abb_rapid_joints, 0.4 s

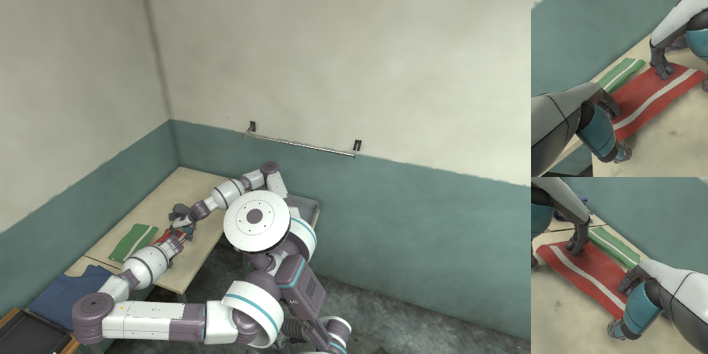R joints 128 59 -101 122 50 -59 63, 723 -176 826, 7 1 -100, 97 23 7, 68, tips 21 14 153, 30 102 155, 6 102 155. L joints 139 33 -112 121 48 -72 97, 707 5 827, 7 1 -100, -100 5 -7, 68, tips 21 -14 153, 30 -102 155, 6 -102 154. Torso joints 292. Base. Camera -184 651 2093, 34 -73 -59, -90 -43 1
T_ROB_R: MoveAbsJ [128.1,58.7,-100.9,122.3,50.1,-58.9,63.1], vmax, fine, tool0;
T_ROB_R: g_MoveTo 67.7;
T_ROB_R: Set_thumb [20.9,14.1,153.1];
T_ROB_R: Set_index [29.6,101.9,154.7];
T_ROB_R: Set_middle [5.8,102.4,154.6];
T_ROB_L: MoveAbsJ [138.7,33.1,-112.4,120.9,48.5,-71.6,96.6], vmax, fine, tool0;
T_ROB_L: g_MoveTo 67.6;
T_ROB_L: Set_thumb [21.3,-14.0,153.2];
T_ROB_L: Set_index [29.7,-102.1,154.8];
T_ROB_L: Set_middle [5.7,-102.0,154.0];
Set_torso [291.9];
Set_base [0.0,0.0,0.0];

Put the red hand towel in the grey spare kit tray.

T_ROB_R: MoveAbsJ [127.8,58.4,-100.9,121.8,50.2,-58.8,62.9], vmax, fine, tool0;
T_ROB_R: g_MoveTo 62.4;
T_ROB_R: Set_thumb [20.9,19.1,153.1];
T_ROB_R: Set_index [29.5,98.4,154.7];
T_ROB_R: Set_middle [5.7,98.9,154.5];
T_ROB_L: MoveAbsJ [138.5,33.1,-112.4,120.6,48.5,-71.4,96.4], vmax, fine, tool0;
T_ROB_L: g_MoveTo 64.0;
T_ROB_L: Set_thumb [21.3,-17.4,153.2];
T_ROB_L: Set_index [29.7,-99.2,154.8];
T_ROB_L: Set_middle [5.7,-98.7,154.7];
Set_base [-0.1,-0.1,0.0];
